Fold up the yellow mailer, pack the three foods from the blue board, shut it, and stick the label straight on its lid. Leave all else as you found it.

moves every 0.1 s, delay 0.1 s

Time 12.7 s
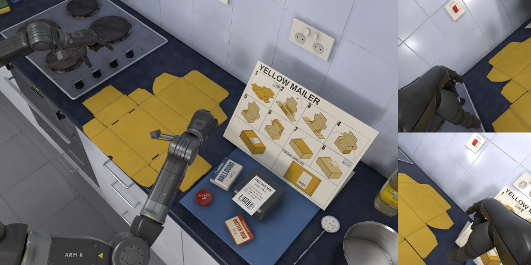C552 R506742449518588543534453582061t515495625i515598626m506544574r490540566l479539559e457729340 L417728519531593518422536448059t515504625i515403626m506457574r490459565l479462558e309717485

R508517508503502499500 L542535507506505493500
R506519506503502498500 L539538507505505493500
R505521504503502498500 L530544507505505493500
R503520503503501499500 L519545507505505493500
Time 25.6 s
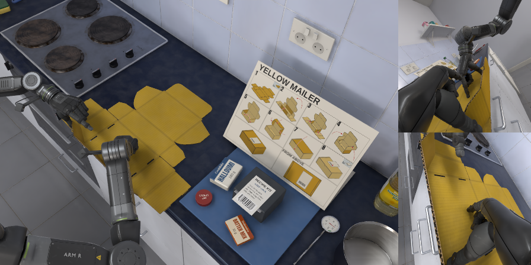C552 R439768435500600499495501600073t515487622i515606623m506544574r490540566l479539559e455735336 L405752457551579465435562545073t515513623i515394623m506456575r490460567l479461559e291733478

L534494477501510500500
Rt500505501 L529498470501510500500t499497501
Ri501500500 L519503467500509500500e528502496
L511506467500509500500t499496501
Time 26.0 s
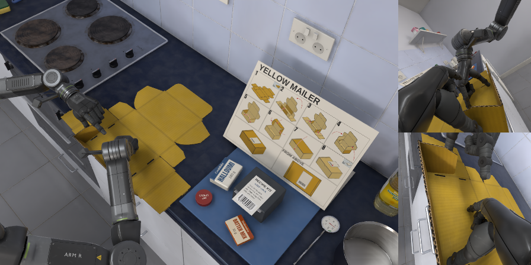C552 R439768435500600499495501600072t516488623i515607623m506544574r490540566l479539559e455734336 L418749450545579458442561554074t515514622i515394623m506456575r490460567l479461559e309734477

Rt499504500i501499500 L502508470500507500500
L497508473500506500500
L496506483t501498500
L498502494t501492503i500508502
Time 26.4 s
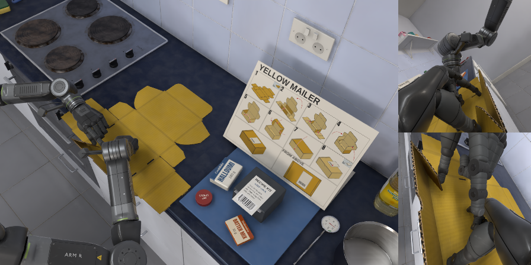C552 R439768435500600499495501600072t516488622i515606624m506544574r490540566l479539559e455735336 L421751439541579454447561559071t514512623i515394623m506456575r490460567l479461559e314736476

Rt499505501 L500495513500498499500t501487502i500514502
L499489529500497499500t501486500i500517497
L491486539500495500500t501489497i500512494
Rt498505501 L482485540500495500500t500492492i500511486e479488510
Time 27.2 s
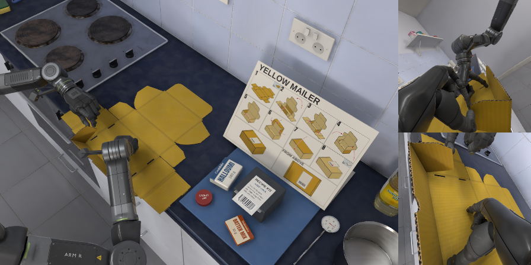C552 R439768435500600500495500600072t515487622i515605624m506544574r490540566l479539559e455735336 L413746454543579457445561556034t516488614i516422610m506456575r490460567l479461559e305731479

R500506499500499500500 L514502541504495505500t500496500i501505498m500500498r500500498l500500499
L517504540505494507500t500499500i500499500m500500499r500500499l501500500
L518509539506493508500t501494498i501504498m500500498r500500498l500500499e524483504
Rt498505501 L517514538506492508500t501500498i500499499m500500501r500500501l500500501
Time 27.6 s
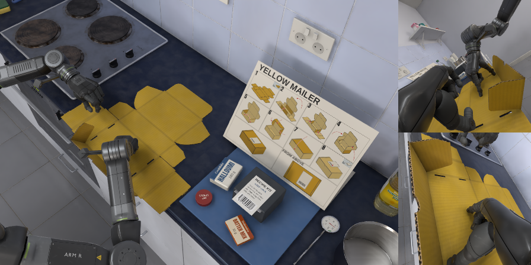C552 R439768435500600499495501600072t516487622i515605624m506544574r490540566l479539559e455735336 L415746471541583462438556555028t515483609i516424608m506456574r490460565l479461559e310728481

L515522536506492507500
L514528533506492507500t500502499
Rt497505501 L513533530507493507500
L511533528506493507500
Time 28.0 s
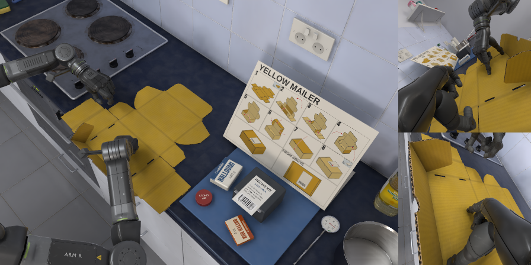C552 R439768435500600499495501600072t516487622i515605624m506544574r490540566l479539559e455735336 L421754485536589472428545552028t516483607i516423607m506456574r490460566l478461560e320724480

L507523519505495504500
Ri502502499 L503510508
hold
Ri502503499 L499500500
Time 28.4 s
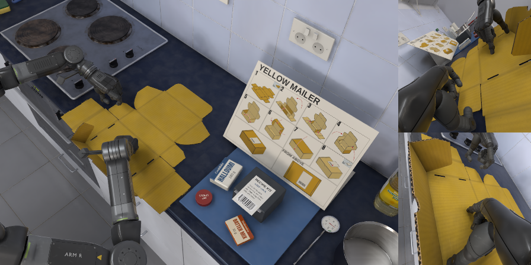C552 R439768435500600499495501600072t516487622i515605624m506544574r490540566l479539559e455735336 L424764493532593480422538550028t516483607i516423607m506456574r490460566l478461560e326723478

Ri502503498
Ri502504498
Rt497505501
Ri501504498
R499506499501499499500i501504498 L500500499
R499505498504499496500 L502504499
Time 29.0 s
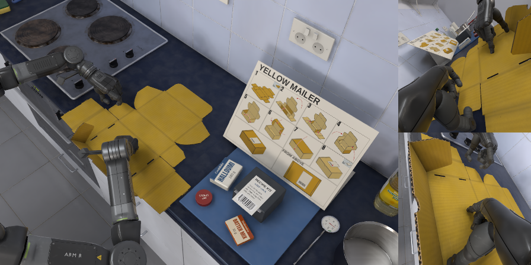C552 R439768435500600499495501600072t516487622i515606624m506544574r490540566l479539559e455735336 L424764493532593480422537550028t516483607i516423607m506456574r490460566l478461560e326724478

R498505498507499493500t496505501i501505498 L503508500
R498505497509499491500t496506501i501505497 L504511500500501500500
R498505497509499492500 L506510498
R499506498507499495500i501505497 L512507491500501500500
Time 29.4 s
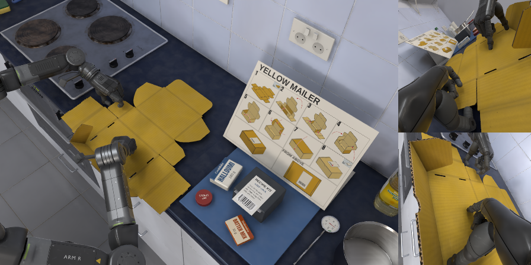C552 R439768435509599507495494600073t515487622i515606623m506544574r490540566l479539559e454736333 L425767493532593480422537550028t516483607i516423607m506456574r490460566l478461560e328724477

L517502485500500501500
R502507501498499503500 L514498487502500503500
R503508502494499507500 L510493491503500504500i500500501e505490502
R503508502492499509500 L510482491502500504500
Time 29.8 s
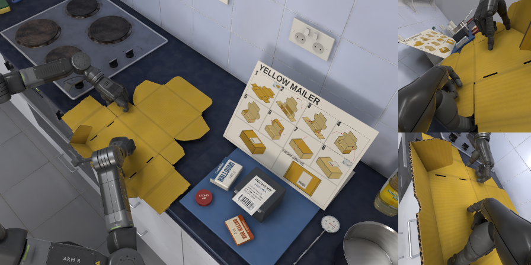C552 R438768434510599508495493600073t515488622i515608623m506544574r490540566l479539559e454736332 L430768489529594481421535551029t516483607i516423607m506456574r490460566l478461560e333725475

R502507501493499508500t497505501 L515472485
R501506501496499506500 L522472477
L526479473
R500505499t498505501 L527490472
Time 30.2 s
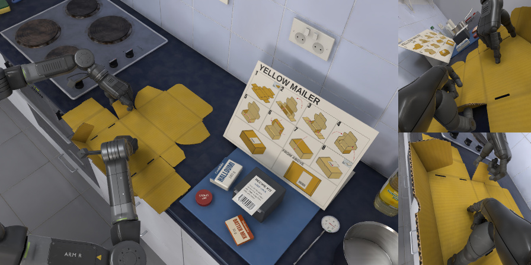C552 R439768435500600499495501600073t515487622i515607623m506544574r490540566l479539559e455735336 L436760483527595482421532551029t516484607i516423608m506456574r490460566l478461560e335720476

L525501474t501499500
L522511477
L519517480
L514520486
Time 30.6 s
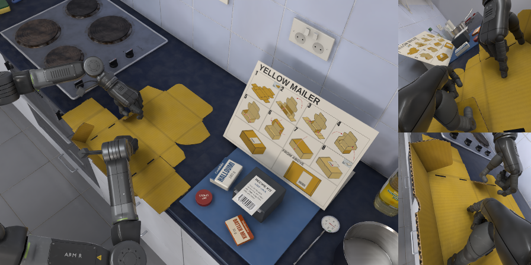C552 R439768435500600499495501600073t515488622i515608623m506544574r490540566l479539559e455735336 L446761473527595482421532552028t516483607i516423608m506456574r490460566l478461560e342720472

L509519490e509505492
L504512496e504503496
Ri501504498 L499501500e499499501
L491483508t499500500
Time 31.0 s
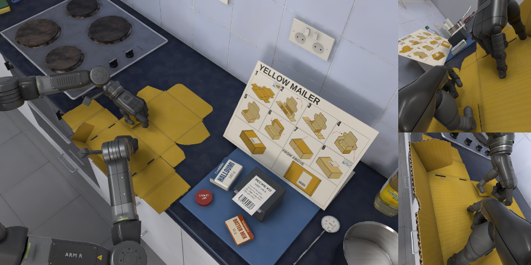C552 R439768435500600499495501600073t515488622i515608623m506544574r490540566l479539559e455735336 L449767470527595482421532551028t517483607i516423608m506456574r490460566l478461560e347722468

L482470517
L472468528
L464475531
L458474523
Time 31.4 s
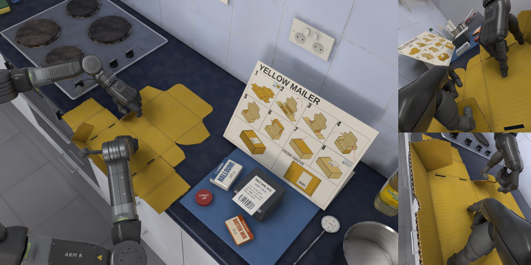C552 R439768435500600499495501600073t515488622i516608623m506544574r490540566l479539559e455735336 L442757477527595482421532551028t516483607i516423608m506456574r490460566l478461560e341719473

L454472510e451492524
L449476502
L445487500500500500500
Ri500504498 L442498500499498499500
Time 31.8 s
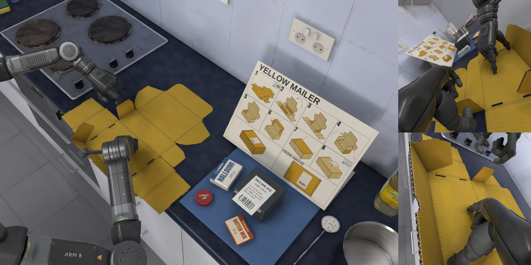C552 R439768435500600499495501600073t515488622i516608623m506544574r490540566l479539559e455735336 L424748482527595483421532551028t516483607i516423608m506456574r490460566l478461560e323716482

L442504500498496497500
L443509497497495496500
L444513493497494496500e433505495
L448516487497494496500e435502490
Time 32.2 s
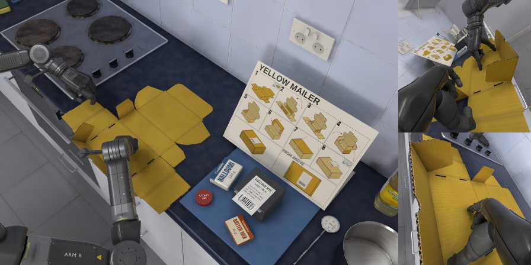C552 R439768435500600499495501600073t515488622i515608623m506544574r490540566l479539559e455735336 L402750481532593483419537546028t516483607i516423608m506456574r490460566l478461560e298719484

L450521483497494496500e438501486
L454525481497494496500
Rt499505501i501504498 L459531483498494496500
L473540489498494496500
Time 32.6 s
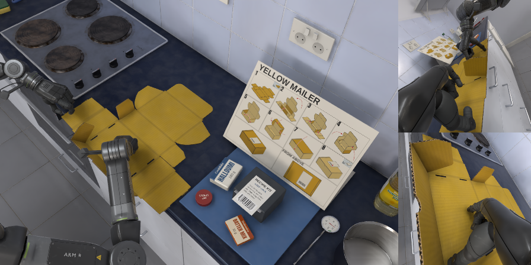C552 R439768435500600499495501600073t514488622i515608623m506544574r490540566l479539559e455735336 L383758475539590483418543538028t516483607i516423608m506456574r490460566l478461560e274720480

L488545496498495496500
Rt500504501 L497533500498496498500
hold
hold
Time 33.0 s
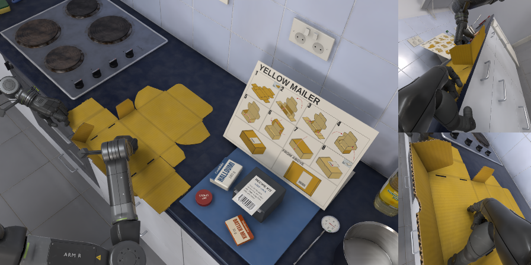C552 R439768435500600499495501600073t514488622i515608623m506544574r490540566l479539559e455735336 L378772473544588483418547532028t516483607i516423608m506456574r490460566l478461560e265725474

Rt500504501
Ri502503498 L501500500
Rt501504501 L501500500
hold
L502499500500501500500
L508500505500505500500
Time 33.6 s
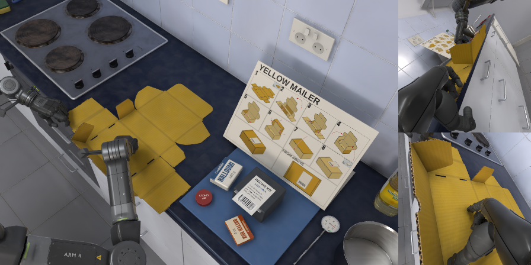C552 R439768435500600499495501600073t515488622i515608623m506544574r490540566l479539559e455735336 L378772474544588483417547532028t516483607i516423608m506456574r490460566l478461560e265725474

L515501511501509501500
L520502514501512501500
L519501513501511502500e534506510
L514498508503508507500
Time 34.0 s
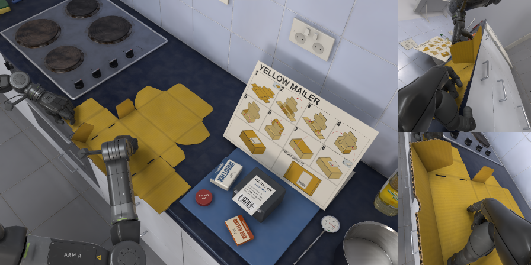C552 R439768435500600499495501600073t515488622i516608623m506544574r490540566l479539559e455735336 L384773477541589479422546542028t516483607i516423608m506456574r490460566l478461560e273729476

L508495503507504513500
Ri500503498 L504495499510501517500
L502496498511500518500
L503496498511500519500
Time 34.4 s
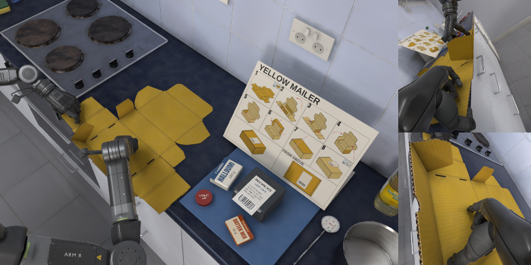C552 R439768435500600499495501600073t515488622i515607623m506544574r490540566l479539559e455735336 L386772479524596485418528549028t516483607i516423608m506456574r490460566l478461560e282725480

L503497498511500519500
Rt501504501 L504497498512499519500
L504498498512499519500t501500500
L505498498512499519500
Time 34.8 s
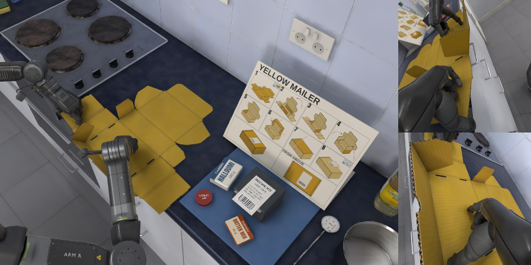C552 R439768435500600499495501600072t515488622i515607623m506544574r490540566l479539559e455735336 L386771479500600500414500551029t516483607i517424607m506456574r490460566l478461560e289718484

L505498497511498519500e533484506
L505498497511497520500t500499499i499499502
Rt502504501i501504498 L506496496510497518500t499498500i499501501m500500499r500500499l500500499
L507482495504500507500t500496500i500503501m500500497r500500497l501500497
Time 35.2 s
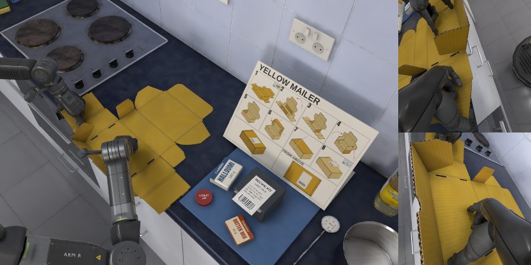C552 R439768435500600499495501600072t515488623i515607623m506544574r490540566l479539559e455735336 L386769479477596514416473547029t517484607i517424606m506456574r490460566l478461560e300712486

L508467493496503494500
L514454488491503486500t500499499i500498500m500500501r500500501l500500501
L520451483489502483500l500500502
L527453478489501482500e500495501
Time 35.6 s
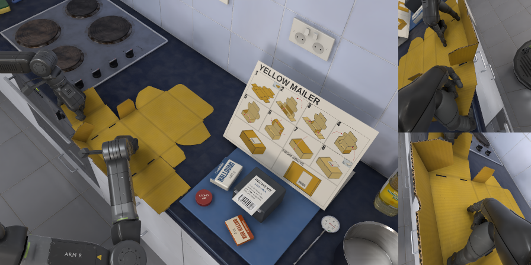C552 R439768435500600499495501600072t516488623i515608623m506544574r490540566l479539559e455735336 L390756476484598510415481549027t517483607i517425607m506457573r490460565l479461558e303709487

Ri501503498 L531458476489500482500
L535464474489500482500
L537471472489500482500
L538479471489500482500t499499499
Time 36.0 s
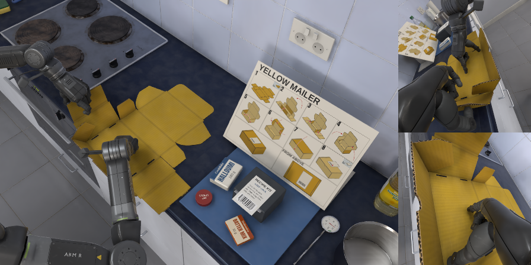C552 R439768435500600499495501600072t516489623i515608623m506544574r490540566l479539559e455735336 L403741466508600496414509551029t516483607i516423607m506456574r490460566l479461559e304708487

Rt500503500 L539485470489500481500
L536493473489500482500
L530496479490499483500i500500501e510521493
Rt500504501 L510488499495499491500t500501500
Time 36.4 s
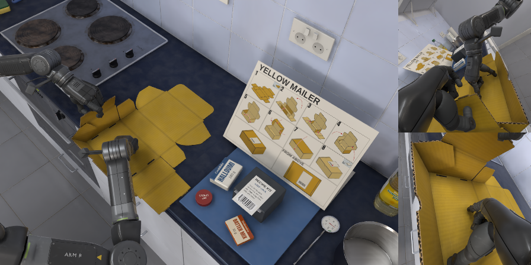C552 R439768435500600499495501600072t516488622i515608623m506544574r490540566l479539559e455735336 L419736455530593482420536547027t516482606i516423607m506456574r490460566l479461559e310715485

L490475518501498501500
L488466523506497510500
L498468511507495514500t499503501i499498501
Ri502503498 L510477493506493512500t499510509i499492509
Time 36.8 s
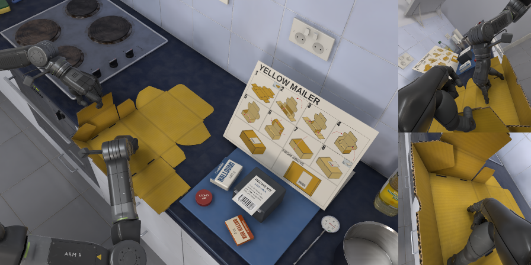C552 R439768435500600499495501600073t515487622i515607623m506544574r490540566l479539559e455735336 L418727460529594484417533545028t516483606i516423608m506456574r490460566l479461559e310712486

L515490481504491509500t500512515i499487517
L514506478503490507500t501515516i500487515
R499502499 L511517482502490506500t499517509i500485507
R501485498502499500500 L507525488502490506500t502516502i500489501e510497498
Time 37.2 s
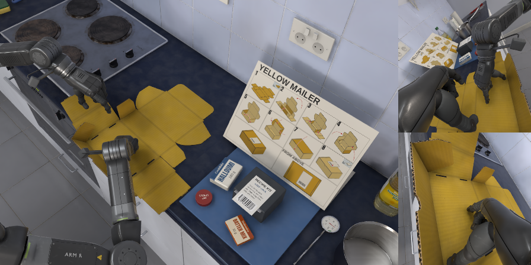C552 R439768435500600499495501600072t516488622i516608623m506544574r490540566l479539559e455735336 L423725454518598492409520537052t516498623i515408625m506456574r490460566l479461559e319703486

R504466496504497501500t499504501 L504529493502490506500t500510499i500489498
R514456492509494502500t499500500i499501499 L501530495502490506500t500506499
R523460487513490504500t500497500i499500500 L500530496502490506500
R532470483516489504500t500496500i499500500 L500531498502490506500
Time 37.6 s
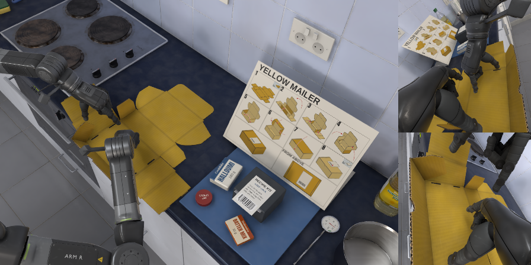C552 R442757433498600506490494599068t515491623i516606624m506544574r490540566l479539559e457731334 L424736452511599496404512524072t515512623i515395624m506456574r490460566l479461559e322703485

R536475482517489505500i499501500 L500531498502490506500
R537478481516489505500 L500531499502490506500
R536479480516489505500 L500531500502490505500
R527481472516489505500 L500532500501492504500
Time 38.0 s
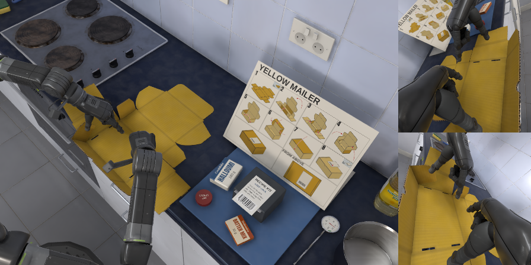C552 R456747427489596526477472593072t515488623i515606624m506544574r490540566l479539559e457728320 L424748451503600499401503511072t515513623i515394623m506456574r490460566l479461559e325706484

R515484463517489505500 L499532500501494503500e505511496
R496488457517488504500 L498532500e502511497
R480492455516488504500 L498530500
R470496455514489504500e481496452 L498525500500500500500
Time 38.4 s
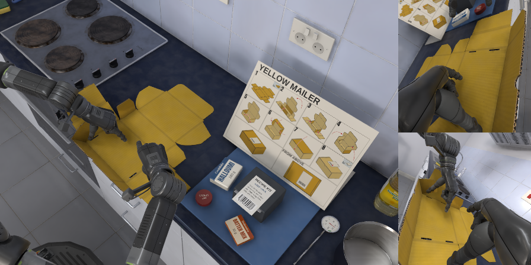C552 R460741414479587545466450580072t515488623i515606623m506544574r490540566l479539559e454728307 L424761451499600500400499504072t515513623i515394623m506456574r490460566l479461559e327710482

R466500459512491504500 L499517500
R463513471507494503500 L499512500
R462527488 L499510500
R466538508 L498507500
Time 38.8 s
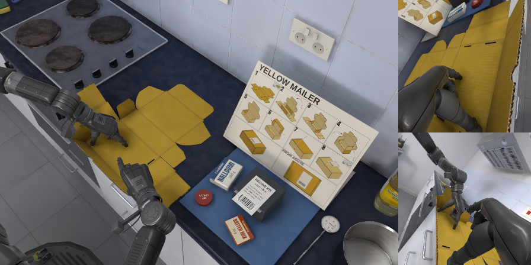C552 R447743400470579554461438569072t515488623i515606623m506544574r490540566l479539559e446726290 L424768451500600500400500504073t515513623i515394623m506456574r490460566l479461559e327714481

R474540520 L498507501
R486527519
R494512510 Lt501498501i502501501
hold
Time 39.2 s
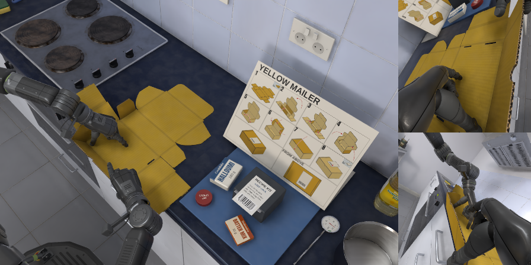C552 R439756406470579554461438568072t515488623i515606623m506544574r490540566l479539559e443735292 L425768451500600500400500505073t515514622i514394623m506456574r490460566l479461559e327715481

hold
Li501500500
Lt500497501
R500500501
R501500502 Lt501496501
hold
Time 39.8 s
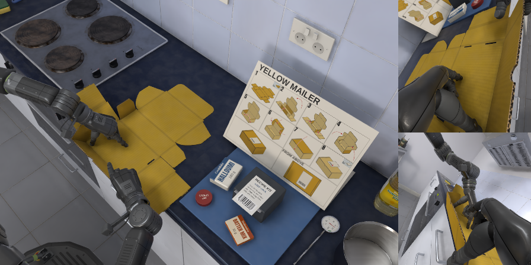C552 R439756406470579554461438568072t515488623i515606623m506544574r490540566l479539559e443735292 L425768451500600500400500504073t515514622i515395624m506456574r490460566l479461559e327715481

R500500502 Lt501495501
Re501497499
Lt501495502i502499499
Lt501495502
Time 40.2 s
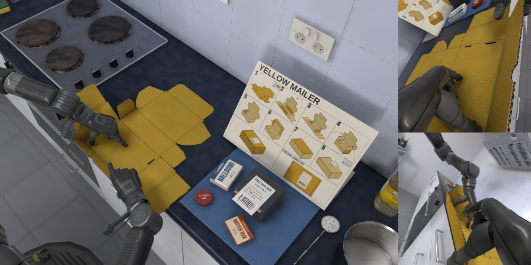C552 R439756406470579554461438568072t515488623i515606623m506544574r490540566l479539559e443735293 L424768451500600500400500504073t515514622i515395624m506456574r490460566l479461559e327715481

Lt501494502
Li501498499
hold
R505502504
R510505508500501500500 Lt500493502i501497499
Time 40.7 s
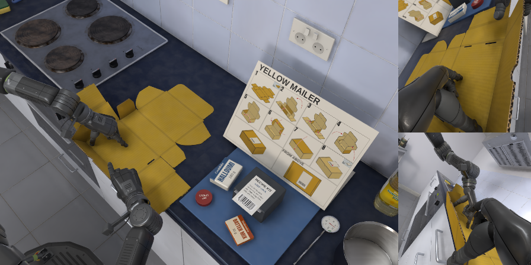C552 R439756406470579554461438568072t515488623i515606623m506544574r490540566l479539559e443735292 L425768451500600500400500504073t515513623i515395624m506456574r490460566l479461559e327715481

R516499514500499500500
R518489519500495500500
R515480526500492500500
R509479532500490500500
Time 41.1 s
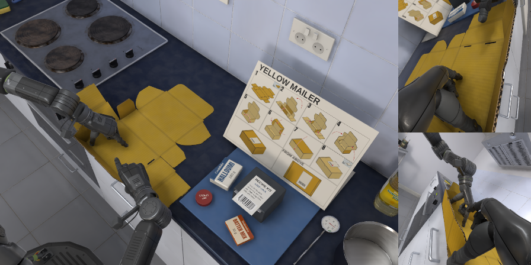C552 R445755411468579553459438567072t516488623i515606623m506544574r490540566l479539559e445737299 L424768451500600500400500504073t515513623i515394624m506456574r490460566l479461559e327715481

R498482537500490499500t499500500 Lt501493502
R488485539500490499500
R477491535500490500500
R470498529500490500500t499503501e503504535
